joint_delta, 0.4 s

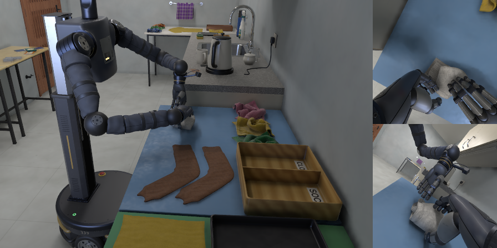R joints 27 33 -41 88 107 -54 -74, 495 -50 39, 6 54 -84, 12 83 54, 62, tips 15 8 124, 21 85 125, 4 86 125, -13 86 122, -27 88 109. L joints 52 33 -67 105 70 -80 138, 456 11 71, -17 -82 -55, -20 -52 83, 16, tips 15 -32 124, 21 -63 126, 4 -63 126, -13 -62 121, -27 -65 109. Torso joints 686. Base. Camera 698 -1381 670, -12 89 -43, 99 15 2

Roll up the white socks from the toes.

R500500500500500500500501t500500500i500499500m500500500r500500500l500500500 L554574513578541406443522t500513500i500489500m500489500r500487500l500488500 B500500500
